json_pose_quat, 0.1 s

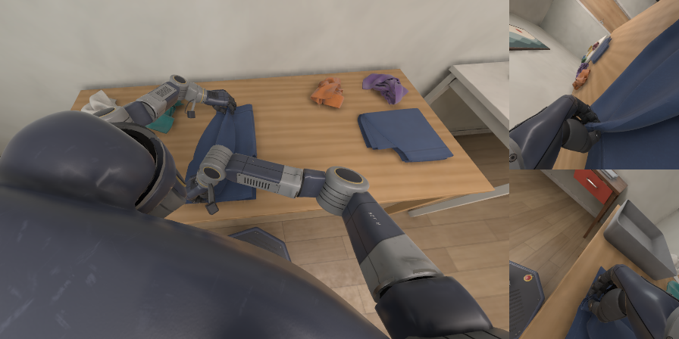R 163 270 835, 8 -12 -99, -56 81 -14, 5, tips 12 40 123, 20 58 125, 4 61 126, -12 60 121, -28 61 109. L 559 424 831, 34 -14 -93, -49 81 -31, 5, tips 13 -40 123, 21 -59 125, 4 -60 126, -13 -60 122, -28 -59 109. Base. Head 29 63. Camera 89 33 1422, 40 21 -89, 48 -88 0
{"right": {"position": [0.163, 0.270, 0.835], "rotation": [0.019, -0.297, 0.952, -0.067], "gripper": 0.005, "thumb": [0.012, 0.040, 0.123], "index": [0.020, 0.058, 0.125], "middle": [0.004, 0.061, 0.126], "ring": [-0.012, 0.060, 0.121], "little": [-0.028, 0.061, 0.109]}, "left": {"position": [0.559, 0.424, 0.831], "rotation": [0.145, -0.280, 0.941, -0.120], "gripper": 0.005, "thumb": [0.013, -0.040, 0.123], "index": [0.021, -0.059, 0.125], "middle": [0.004, -0.060, 0.126], "ring": [-0.013, -0.060, 0.122], "little": [-0.028, -0.059, 0.109]}, "base": [0.000, 0.000, 0.000], "head": [0.498, 1.100]}

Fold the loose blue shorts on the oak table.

{"right": {"position": [0.162, 0.273, 0.834], "rotation": [0.017, -0.298, 0.953, -0.059], "gripper": 0.025, "thumb": [0.018, 0.026, 0.125], "index": [0.022, 0.065, 0.126], "middle": [0.004, 0.062, 0.125], "ring": [-0.012, 0.063, 0.121], "little": [-0.028, 0.065, 0.109]}, "left": {"position": [0.556, 0.427, 0.830], "rotation": [0.141, -0.283, 0.943, -0.103], "gripper": 0.024, "thumb": [0.016, -0.027, 0.125], "index": [0.021, -0.064, 0.125], "middle": [0.004, -0.063, 0.126], "ring": [-0.013, -0.063, 0.122], "little": [-0.027, -0.064, 0.109]}}
